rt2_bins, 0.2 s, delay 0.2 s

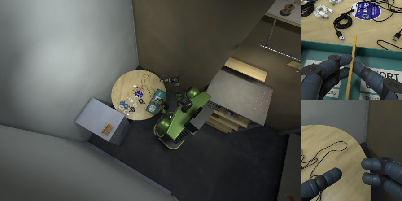R 564 -330 215, 84 -7 -53, -9 -100 0, 27, tips 0 -23 130, 12 21 130, -12 21 130. L 421 -43 83, 68 29 -67, 33 -94 -7, 0, tips 0 8 145, 12 -8 146, -12 -8 146. Base. Camera -14 525 1984, 24 -27 -93, -73 -69 1

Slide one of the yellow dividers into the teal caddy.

0 128 128 128 128 128 128 201 128 128 128 128 128 128 128 128 128 127 128 124 130 123 128 255 128 128 128 128 128 128 128 128 128 128 128 128
